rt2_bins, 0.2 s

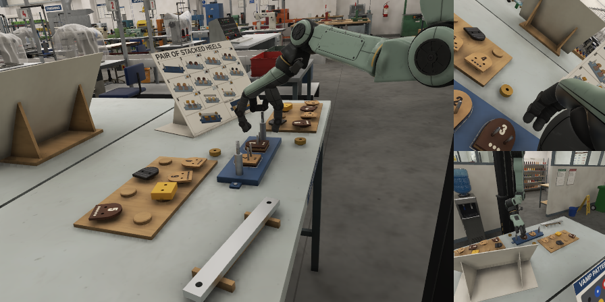R 365 -259 71, 0 -1 -100, 96 -28 1, 62, tips 19 15 149, 31 97 150, 8 96 150, -13 48 79. Base. Camera 370 649 368, 10 -92 -38, -99 -7 -7

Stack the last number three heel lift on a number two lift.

0 112 92 134 128 128 122 118 128 128 128 128 128 128 128 128 128 128 128 128 128 128 128
